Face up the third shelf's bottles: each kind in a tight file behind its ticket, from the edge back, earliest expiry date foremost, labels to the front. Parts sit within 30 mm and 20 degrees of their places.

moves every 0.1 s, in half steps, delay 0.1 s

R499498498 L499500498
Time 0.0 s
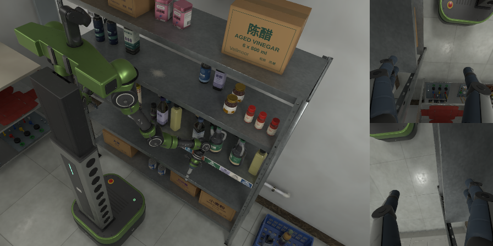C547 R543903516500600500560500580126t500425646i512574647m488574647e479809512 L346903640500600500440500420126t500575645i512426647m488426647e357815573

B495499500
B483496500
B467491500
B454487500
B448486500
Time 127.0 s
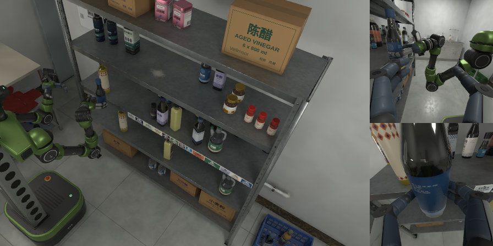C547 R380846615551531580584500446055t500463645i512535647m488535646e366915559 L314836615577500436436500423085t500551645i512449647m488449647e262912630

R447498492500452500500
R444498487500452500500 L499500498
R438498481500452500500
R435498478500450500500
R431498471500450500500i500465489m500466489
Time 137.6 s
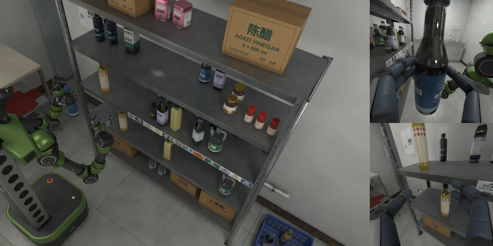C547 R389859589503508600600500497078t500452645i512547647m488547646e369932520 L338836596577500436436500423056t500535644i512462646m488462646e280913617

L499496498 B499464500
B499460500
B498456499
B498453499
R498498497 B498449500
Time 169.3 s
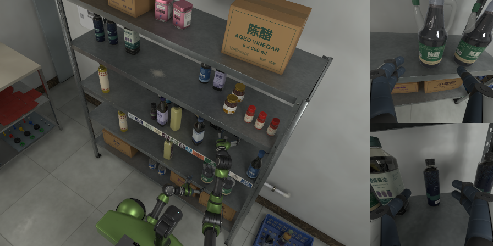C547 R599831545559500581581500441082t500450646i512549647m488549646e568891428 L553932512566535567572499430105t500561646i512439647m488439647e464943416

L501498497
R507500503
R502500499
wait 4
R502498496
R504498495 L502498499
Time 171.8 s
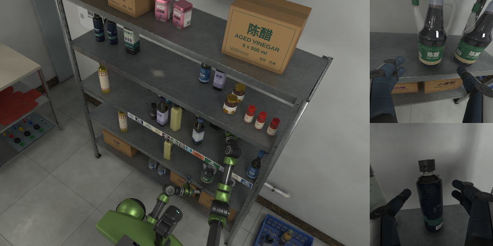C547 R614831564559500581581500441082t500450646i512549647m488549646e575870434 L554932512566534567572499430105t500561646i512439647m488439647e464943416

R512498514
hold
hold
hold
Rt500503500i500496500m500495500
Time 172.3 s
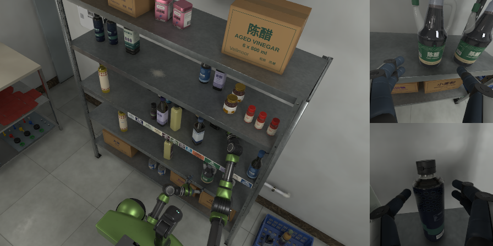C547 R616831567559500581581500441082t500450646i512549647m488549646e576864435 L554932512566534567572499430105t500561646i512439647m488439647e464943416

Rt500504500i500495500
Rm500495500
Rt500504500i500495500m500495500
Rt500504500i500495500m500495500
Rt500504500i500495500m500495500
Rt500504500i500495500m500495500
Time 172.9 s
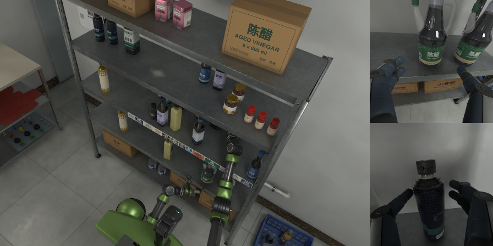C547 R616831567559500581581500441069t500455646i512542647m488541646e576864435 L554932512566534567572499430105t500561646i512439647m488439647e464943416

Rt500504500i500495500m500495500
Rt500504500i500495500m500495500
R501498497t500499500i500495500m500495500
Ri500495500m500495500
Ri500495500m500495500
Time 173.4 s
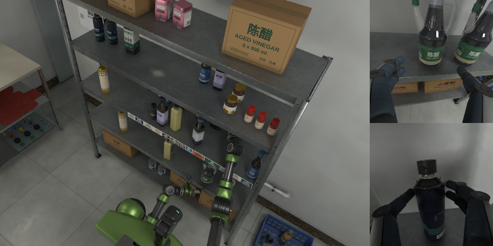C547 R616831567559500581581500441060t500458646i512536647m488535646e576864435 L554932512566534567572499430105t500561646i512439647m488439647e464943416

Ri500495500m500495500
Ri500495500m500495500
Rt500505499i500497499m500497499
Rt500517497i500489497m500490497
Rt500528494i500482495m500482495
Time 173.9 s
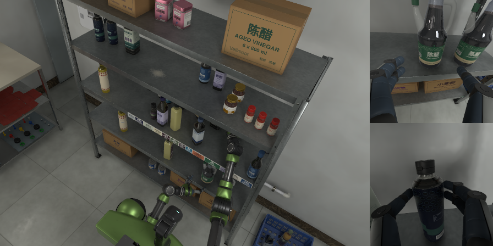C547 R617831567559500581581500441057t500457646i512531647m488531646e576864435 L554932512566534567572499430105t500561646i512439647m488439647e464943416

Rt500529493i500479494m500479494
Rt500530493i500476494m500477494
R498492497t500529493i500476493m500476494
R498488497
R498478497
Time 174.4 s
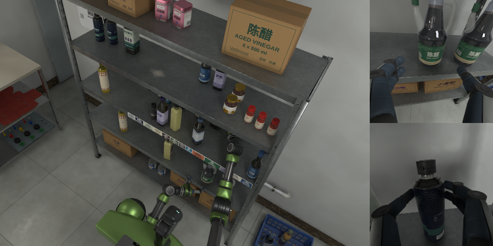C547 R617831567559500581581500441053t500460645i512531646m488530646e576864435 L554932512566534567572499430105t500561646i512439647m488439647e464943416

R499470496502500499500
R498466494
R498472494
R498480494
R499488496
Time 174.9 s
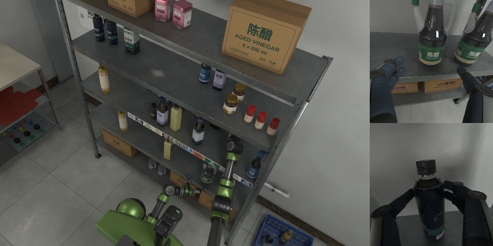C547 R616827568559500581581500441053t500460645i512531646m488530646e576860435 L554932512566534567572499430105t500561646i512439647m488439647e464943416

hold
hold
hold
hold
R498492494
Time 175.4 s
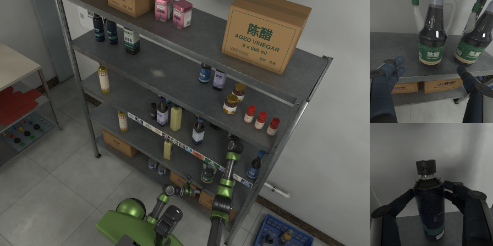C547 R616827568559500581581500441053t500460645i512531646m488530646e576860435 L554932512566535567572499430105t500561646i512439647m488439647e464943416

R497492492
hold
R498494494
hold
hold
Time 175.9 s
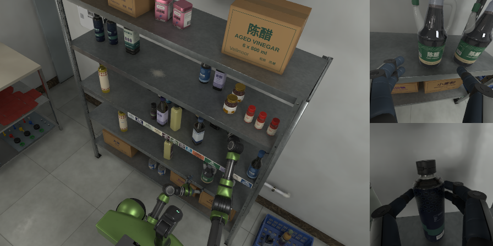C547 R616826567559500581581500441053t500460645i512531646m488530646e576860435 L554932512566535567572499430105t500561646i512439647m488439647e464943416

hold
R494496487
R485496477
R472496458
R460496443
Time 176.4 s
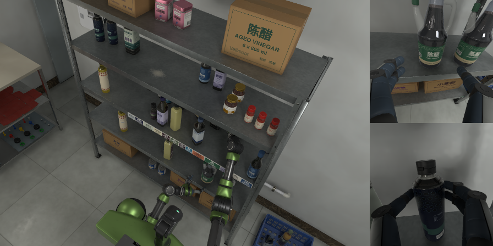C547 R616826566559500581581500441053t500460645i512531646m488530646e576862435 L554932512566535567572499430105t500561646i512439647m488439647e464943416

R448494424
R439496411
R430494398502502499500
R423496390
R418496386
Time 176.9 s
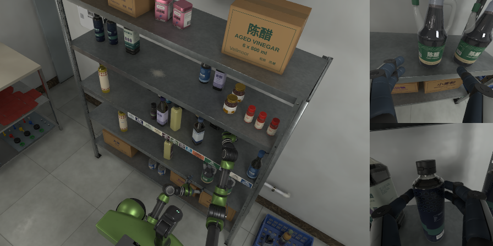C547 R603826549559500581581500441053t500460645i512531646m488530646e569886430 L554932512566535567572499430105t500561646i512439647m488439647e464943416

R417496385
R416496383
R417496382
R417496382
R417496382
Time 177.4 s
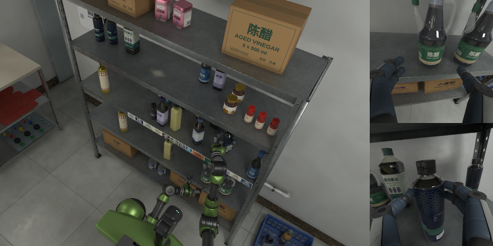C547 R587826527559499581581500441053t500460645i512531646m488530646e562898425 L554932512566535567572499430105t500561646i512439647m488439647e464943416

R418494384500500500500
R421492384500498500500
R430478383500490500500
R442464383500482500500
R455444381500472500500
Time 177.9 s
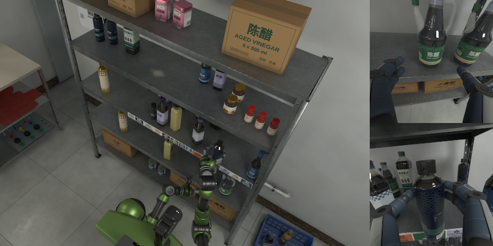C547 R569824500557499582582500443053t500460645i512530646m488530646e551907420 L554932512566534567572499430105t500561646i512439647m488439647e464943416

R467430381500466500500
R474422381500462500500
R475420382500460500500
R475418382500460500500
R475416382500458500500
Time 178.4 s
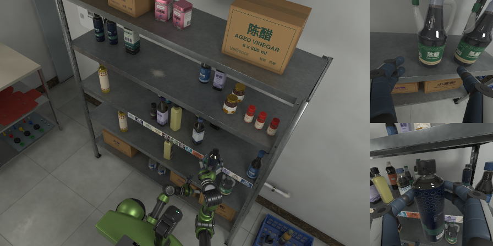C547 R562812478537500593593500463053t500460645i512530646m488530646e558898426 L554932512566534567572499430105t500561646i512439647m488439647e464943416

R477416381502458499500
R477418381502458499500
R477420381499458498500
R475420382499458498500
R475420382499458498500
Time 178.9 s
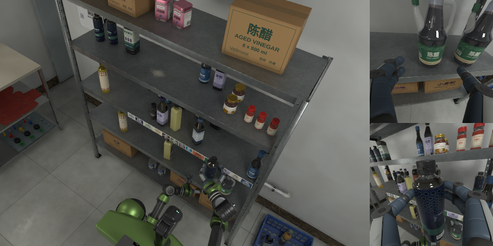C547 R556795454508499600600500492053t500460645i512530646m488530646e581873431 L554932512566534567572499430105t500561646i512439647m488439647e464943416

R472420382500458500500
R472420382500458500500
R472420382500458500500m500476493
R473418383500458500500
R474418385498458501500
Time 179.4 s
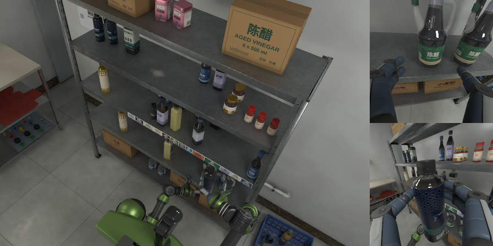C547 R549779429478499598598499522053t500460645i512530646m488530646e611848417 L554932512566534567572499430105t500561646i512439647m488439647e464943416

R477418388498458501500
R477424396501462502500
R481436417501468502500
R486452439501476502500
R492468467
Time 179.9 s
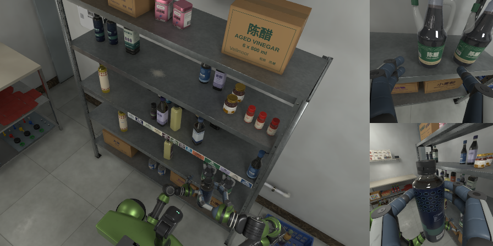C547 R544765406452500588588499548053t500460645i512530646m488530646e631832391 L554932511566534567572499430105t500561646i512439647m488439647e464943416

hold
R497490495
hold
hold
hold
